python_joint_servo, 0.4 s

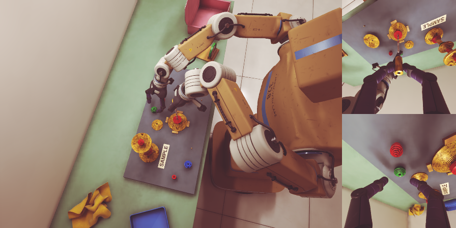R joints 110 -4 -128 51 -40 30 27, 590 -38 894, 29 30 -91, -73 69 0, 48, tips 0 -32 146, 0 32 147. L joints 137 -2 -106 74 -69 30 54, 472 22 1075, 33 -17 -93, 47 88 1, 12, tips 0 14 146, 0 -14 146. Torso joints 415. Base. Camera 393 382 1853, 11 -37 -92, -99 -9 -8
right.servo_j([1.926, -0.078, -2.240, 0.894, -0.701, 0.523, 0.463])
right.gripper.move(0.048)
right.move_thumb(0.000, -0.032, 0.146)
right.move_index(0.000, 0.032, 0.147)
left.servo_j([2.391, -0.027, -1.858, 1.298, -1.207, 0.524, 0.935])
left.gripper.move(0.012)
left.move_thumb(0.000, 0.014, 0.146)
left.move_index(0.000, -0.014, 0.146)
torso.move(0.415)
base.move(0.000, 0.000, 0.000)

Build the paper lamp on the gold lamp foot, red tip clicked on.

left.servo_j([2.369, -0.010, -1.878, 1.373, -1.153, 0.480, 0.995])
left.gripper.move(0.000)
left.move_thumb(0.000, 0.006, 0.143)
left.move_index(0.000, -0.001, 0.142)
